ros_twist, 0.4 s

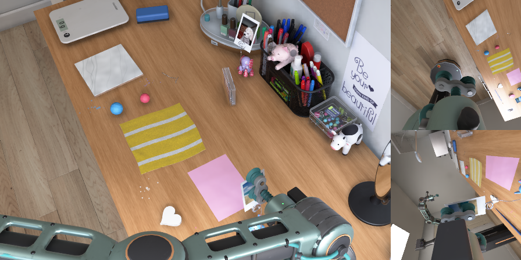R 381 -673 948, 60 78 -15, -9 -12 -99, 0. L 556 -31 1124, 0 0 -100, 0 -100 0, 40. Camera -65 -769 1707, 55 25 -79, 33 -94 -7

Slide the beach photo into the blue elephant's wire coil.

right_twist: {linear: {x: -0.005, y: -0.006, z: -0.020}, angular: {x: 0.00, y: 0.00, z: 0.00}}
right_gripper: {position: 0.000}
left_twist: {linear: {x: 0.000, y: 0.000, z: 0.000}, angular: {x: 0.00, y: 0.00, z: 0.00}}
left_gripper: {position: 0.040}
